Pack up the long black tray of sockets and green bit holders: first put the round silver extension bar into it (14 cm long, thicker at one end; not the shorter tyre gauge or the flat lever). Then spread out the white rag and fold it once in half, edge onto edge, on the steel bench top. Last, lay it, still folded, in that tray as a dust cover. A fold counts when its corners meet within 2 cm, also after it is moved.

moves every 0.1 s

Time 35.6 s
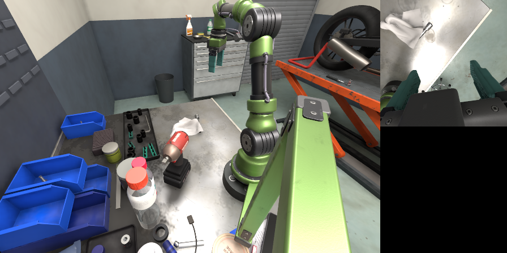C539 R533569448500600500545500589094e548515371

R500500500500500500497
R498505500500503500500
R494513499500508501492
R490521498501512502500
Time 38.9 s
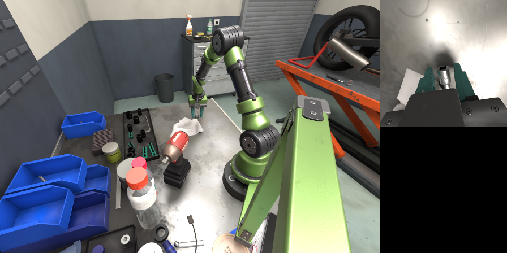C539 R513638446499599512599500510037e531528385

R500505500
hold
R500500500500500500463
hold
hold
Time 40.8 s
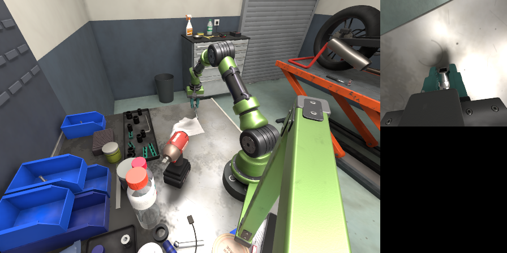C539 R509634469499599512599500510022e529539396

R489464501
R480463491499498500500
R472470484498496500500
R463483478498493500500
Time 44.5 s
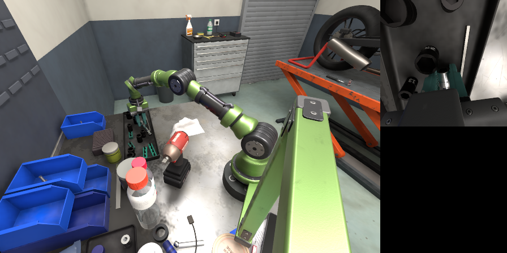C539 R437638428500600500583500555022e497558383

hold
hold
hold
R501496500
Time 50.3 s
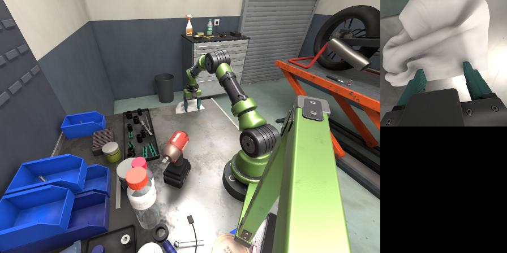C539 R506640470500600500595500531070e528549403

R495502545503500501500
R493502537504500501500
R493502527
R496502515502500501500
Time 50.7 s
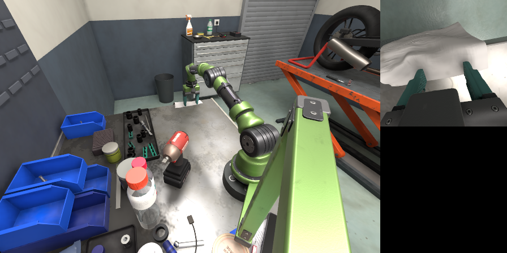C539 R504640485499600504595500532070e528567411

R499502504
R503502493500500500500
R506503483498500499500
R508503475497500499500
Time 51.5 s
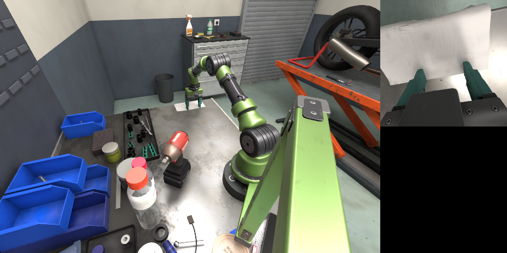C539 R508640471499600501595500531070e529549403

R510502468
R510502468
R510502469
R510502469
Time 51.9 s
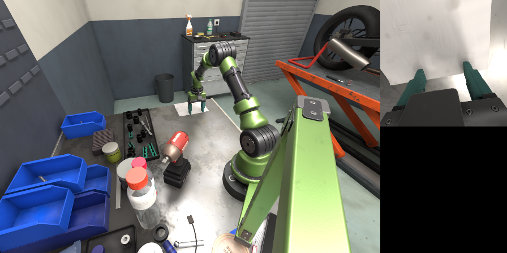C539 R512640460500600501595500531070e531539397

R510502469
R510502469
R510502468
R510502467
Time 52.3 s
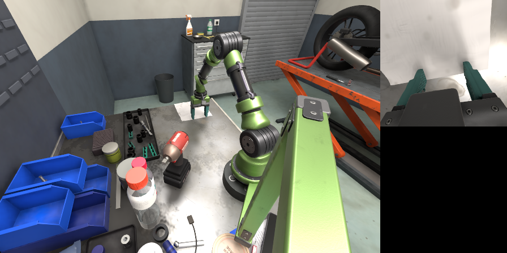C539 R517640447500600501595500531070e533531390

R511502465
R512499463
R511493464499500500504
R504475477
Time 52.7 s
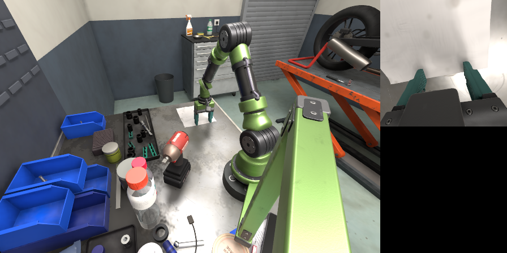C539 R521639432500600501595500531070e536523382

R496458489499500499512
R489450494
R485450494500500500520
R484452494
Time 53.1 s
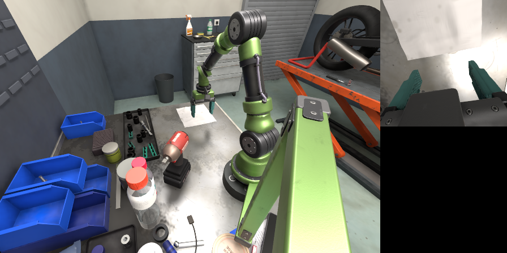C539 R518620428500600501595500532090e540516369

R484455494499500500504
R487464495
R491475496
R496487498
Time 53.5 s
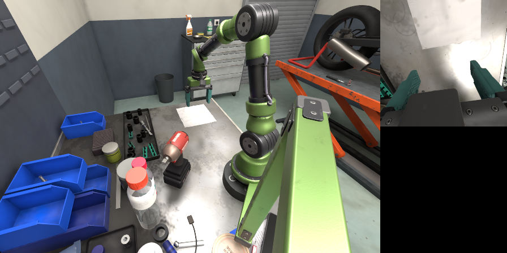C539 R512604426500600500595500531094e542513362

hold
hold
hold
hold
R504506507500500500493
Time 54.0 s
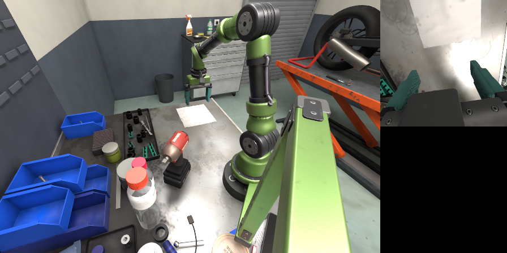C539 R512603426500600500595500532094e542513362

R508513514500500500478
R513522523
R518528530501500500463
R521532534
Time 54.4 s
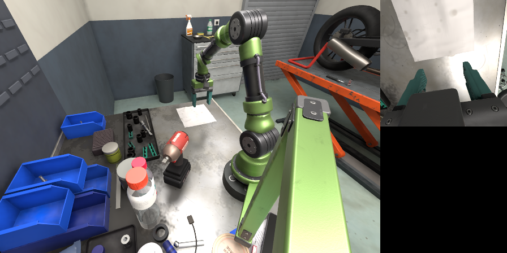C539 R519613437500600500595500531062e540517370

R521532536500500500473
R521533536
R520533535501500500488e503523536
R518531530
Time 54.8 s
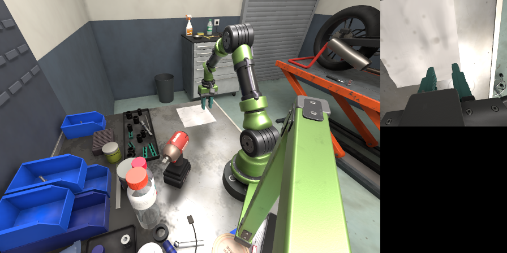C539 R526626450500600500595500531031e539526386

R515528525
R509524517500499500500
R505521509500500500497
R502518504
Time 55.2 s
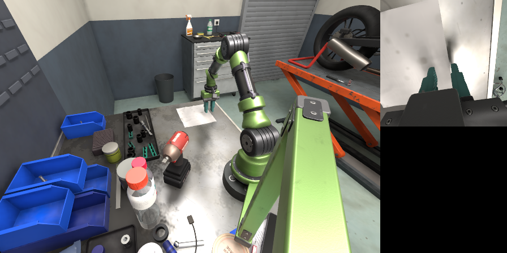C539 R531637458500600500595500532028e539534395

R501516502
R500510500
R500503500
R501502499500500500472
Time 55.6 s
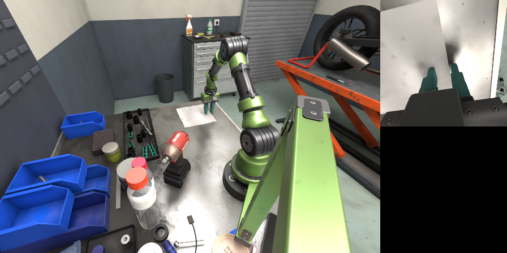C539 R531640458500600500595500532022e539536397

hold
hold
hold
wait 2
R499493499501500496500
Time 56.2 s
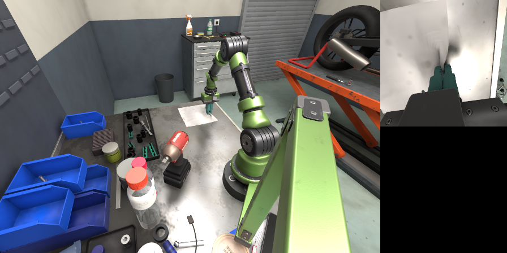C539 R531640458500600500595500532006e539535397

R496482498502500492500
R488470496504500487500
R482464494505500484500
R475467492506500483500
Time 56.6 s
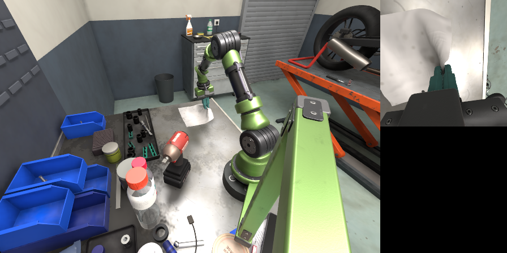C539 R525627456520598507593479531006e531531389

R469474491506500482500
R465484489505500482500
R463494488505500482500
R464505488506500482500
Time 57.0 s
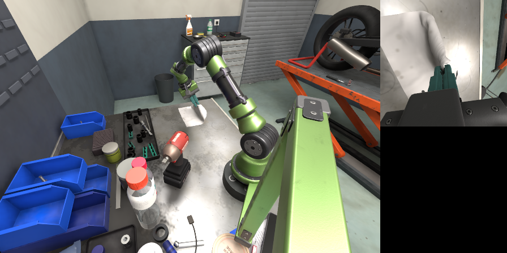C539 R510622451544588515584453528004e515534381

R465514489506500482500
R470524491505500484500
R476531493505500486500
R484531495503500491500
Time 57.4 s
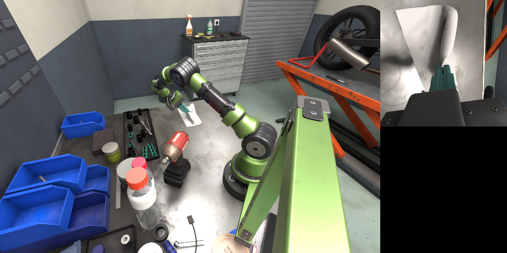C539 R498633448563575521571434524002e499549378

R492525497502500495500
R497514499
R499505500500499500500
hold
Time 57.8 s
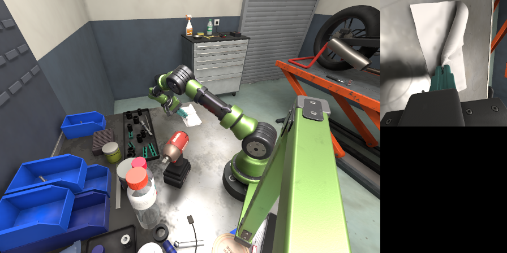C539 R497638447565573522569432523002e496555379

hold
hold
hold
R500500500500500500512
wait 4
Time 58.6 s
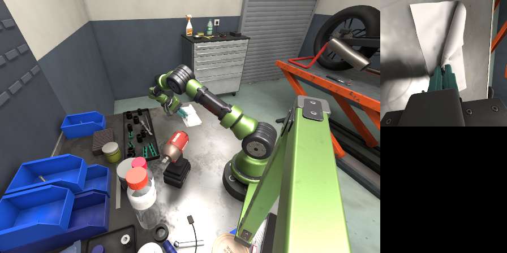C539 R497638447564573522569432523006e496555379

hold
R499500499
R494493497
R490485496499499501509
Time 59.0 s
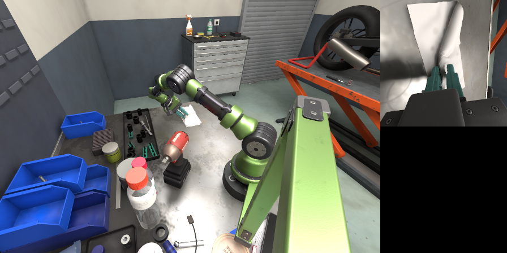C539 R496636447565573522569432523014e496555378

R493477498498495505500
R499475499497491508510
R507478500496489510500
R513484501494487511510
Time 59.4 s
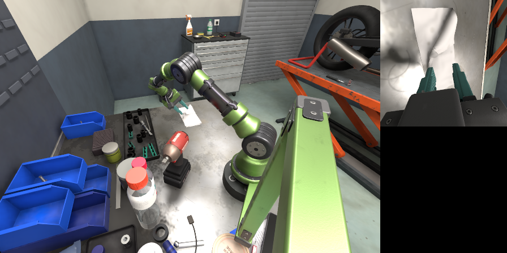C539 R495627446554580526573440534033e502542375

R516486503494486512500
R516487502493486512511
R517487502492487511500
R517488502492487510510
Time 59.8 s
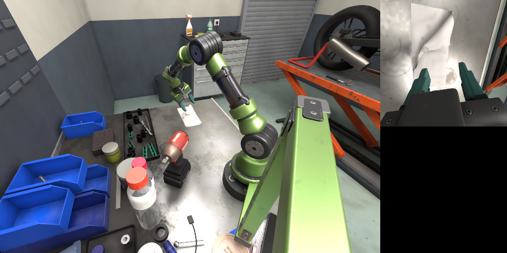C539 R502621447534590526572457554054e516529375

R517488501492486510500
R517487501491486509510
R518486501490486509500
R518487500490486509511
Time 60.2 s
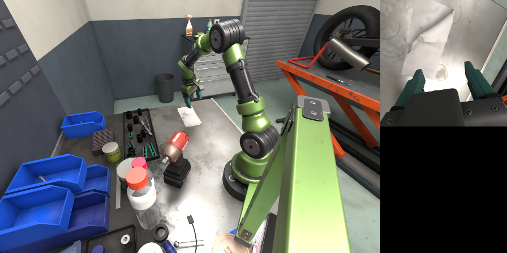C539 R510615448516597518564475573075e530522376

R518487500490486508500
R517487500489487507508
R517487500489487506500
R515488499491489505500
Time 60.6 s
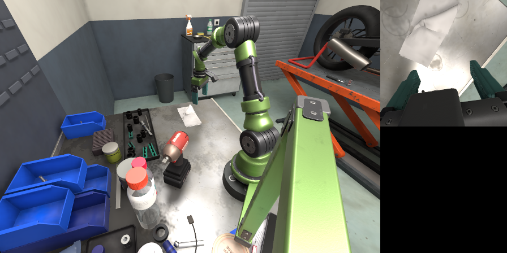C539 R517610448503600505550494587094e539520378

R509493499495493503500
hold
hold
hold
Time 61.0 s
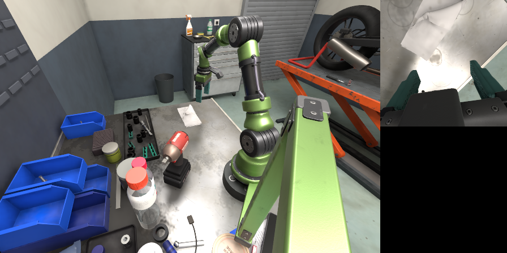C539 R520608447500600501544500590094e541520379

R499504502500493500492
R497508503500486500483
R496510503500482500500
R496510502500481500474
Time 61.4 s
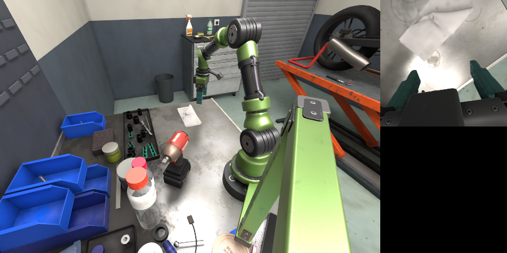C539 R518611448500600500525500597087e541521381

R497510502500481500500
R497510503500481500478
R496510503500481500500
R496510503501481500491
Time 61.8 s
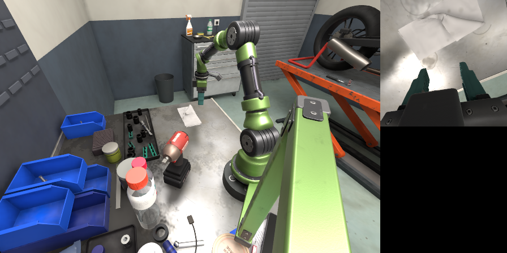C539 R517616450500600500497500600052e541523384

R496510503501481500500
R496510502500481500491
R495510502500481500500
R496510503501481500491
